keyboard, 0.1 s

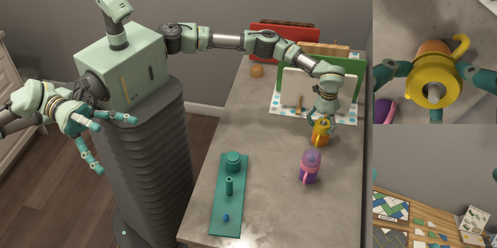R -237 662 616, 82 14 -56, -54 -12 -83, 142, tips 0 -82 147, 71 41 147, -71 41 147. L 435 1159 1089, 2 100 -1, 70 0 71, 59, tips 0 36 146, 32 -19 145, -35 -18 146. Base. Camera 1259, -6 71 70, 100 9 0

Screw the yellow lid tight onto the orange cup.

L> d1 e10 x15
